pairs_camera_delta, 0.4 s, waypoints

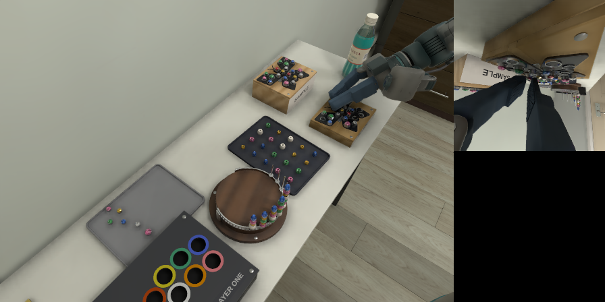R 264 -119 753, -84 47 28, 13 66 -74, 9. Base. Camera 565, 0 -63 -78

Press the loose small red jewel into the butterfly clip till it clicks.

position x=+1 y=-3 z=-5 rotation rx=+3.5 ry=-0.5 rz=+0.7 grip=+1 | base forward=+0 left=+0 turn_left=+0.0
